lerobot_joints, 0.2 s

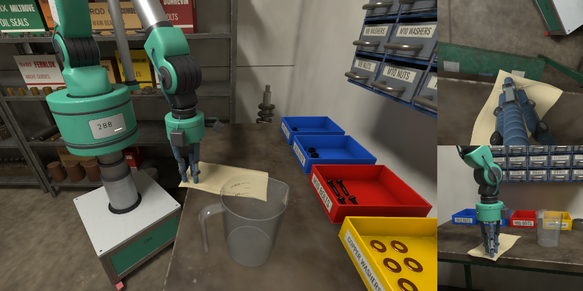R joints -5 21 35 90 1 33 87, 700 59 876, 0 1 -100, -99 -13 0, 24. Torso joints 156. Camera 1131 -218 1261, -65 59 -48, 68 73 -2
{"j1.pos": -4.8, "j2.pos": 21.5, "j3.pos": 35.2, "j4.pos": 90.1, "j5.pos": 0.7, "j6.pos": 33.1, "j7.pos": 87.0, "grip.pos": 19, "t1.pos": 156.0}

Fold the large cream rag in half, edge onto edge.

{"j1.pos": -4.8, "j2.pos": 21.6, "j3.pos": 35.3, "j4.pos": 90.0, "j5.pos": 0.4, "j6.pos": 33.1, "j7.pos": 87.1, "grip.pos": 19, "t1.pos": 156.0}
